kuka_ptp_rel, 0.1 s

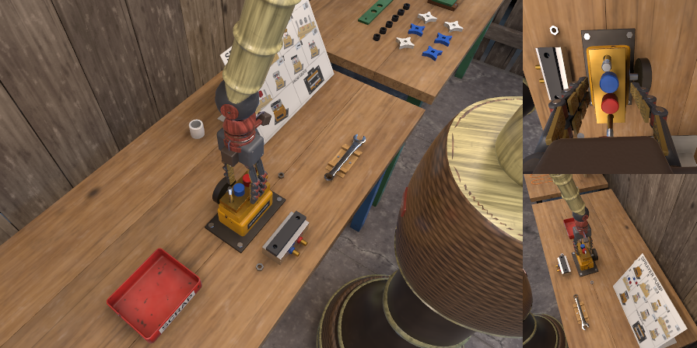R joints 1 36 41 86 1 17 -72, 559 -6 135, 0 0 -100, 94 -33 0, 68. Torso joints 455. Camera 354 503 902, 18 -58 -80, -96 -29 0

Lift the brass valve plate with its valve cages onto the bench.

PTP_REL {A1 -0.04, A2 0.04, A3 -0.04, A4 -0.05, A5 -0.08, A6 0.10, A7 0.12}
GRIP(28.4)
